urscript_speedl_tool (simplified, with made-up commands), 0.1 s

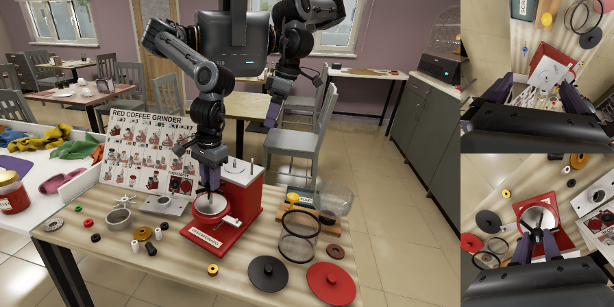R -53 399 575, 0 100 0, -75 0 66, 27. L 128 246 700, -20 98 6, -29 0 -96, 94. Base. Camera 1344, 0 47 88, 100 -1 0

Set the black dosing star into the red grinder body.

right: speedl(in_tool([-0.003, 0.000, 0.118, 0.00, 0.00, 0.00]), a=5)
right: rq_move(199)
left: speedl(in_tool([0.000, 0.000, 0.000, 0.00, 0.00, 0.00]), a=5)
left: rq_move(0)
set_base([0.000, 0.000, 0.00])
